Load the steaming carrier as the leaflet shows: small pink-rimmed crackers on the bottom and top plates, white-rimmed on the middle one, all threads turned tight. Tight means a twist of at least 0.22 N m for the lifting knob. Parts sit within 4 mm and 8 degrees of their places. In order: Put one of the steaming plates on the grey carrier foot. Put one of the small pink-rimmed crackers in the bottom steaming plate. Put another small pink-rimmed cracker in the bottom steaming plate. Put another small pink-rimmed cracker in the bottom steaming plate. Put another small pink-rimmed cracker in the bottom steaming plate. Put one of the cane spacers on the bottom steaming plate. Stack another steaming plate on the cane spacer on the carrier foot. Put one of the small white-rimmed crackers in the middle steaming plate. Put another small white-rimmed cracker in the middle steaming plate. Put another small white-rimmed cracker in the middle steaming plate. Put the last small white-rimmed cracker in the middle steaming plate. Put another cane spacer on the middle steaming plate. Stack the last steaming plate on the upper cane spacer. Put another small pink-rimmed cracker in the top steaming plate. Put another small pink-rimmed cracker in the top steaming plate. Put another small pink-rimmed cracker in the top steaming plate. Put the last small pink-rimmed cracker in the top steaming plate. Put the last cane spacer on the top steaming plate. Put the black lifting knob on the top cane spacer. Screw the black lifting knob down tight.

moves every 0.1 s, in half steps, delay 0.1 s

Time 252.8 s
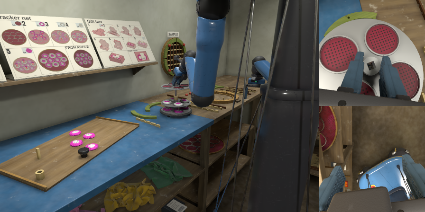C517 R647598591500600500591500458094e651555512 L522572594469574559588500547027e545564488

L500522498
L500520498
L500512498
hold
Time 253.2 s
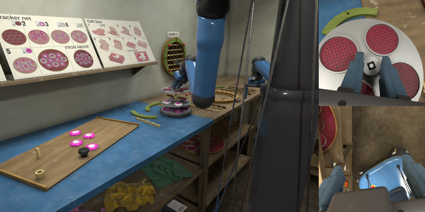C517 R647598591500600500591500458094e651555512 L522578594469574559588500547027e545565485

hold
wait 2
L500514500
L500528500
L500530498
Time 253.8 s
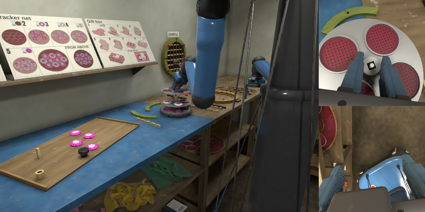C517 R647598591500600500591500458094e651555512 L522580594469574559588500547027e545565484

L502522498
L502518500
L500516500500500500513
hold
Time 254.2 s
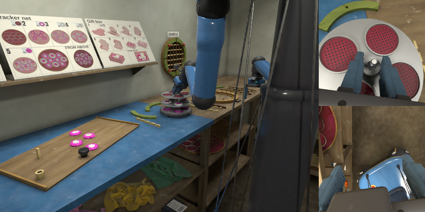C517 R647598591500600500591500458094e651555512 L522586594469574559588500547027e545565483

L500500498
hold
hold
hold
